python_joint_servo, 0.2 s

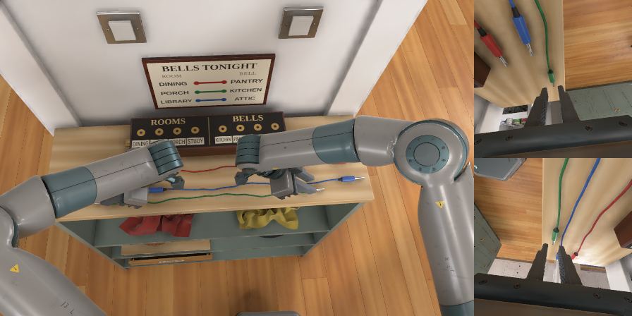R joints 117 -8 -128 90 -65 93 -12, 551 -46 58, 2 -65 -76, 100 4 0, 24. L joints 117 51 -129 117 -102 103 -28, 528 478 59, -2 65 -76, -100 -4 0, 24. Torso joints 633. Base. Camera 203 196 957, 43 -5 -90, -3 -100 4
right.servo_j([2.048, -0.148, -2.226, 1.570, -1.138, 1.617, -0.210])
right.gripper.move(0.024)
left.servo_j([2.046, 0.896, -2.247, 2.037, -1.772, 1.803, -0.489])
left.gripper.move(0.024)
torso.move(0.633)
base.move(0.000, 0.000, 0.000)

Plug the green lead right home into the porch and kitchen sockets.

right.servo_j([2.028, -0.152, -2.235, 1.572, -1.158, 1.597, -0.201])
left.servo_j([2.019, 0.895, -2.249, 2.030, -1.784, 1.783, -0.482])
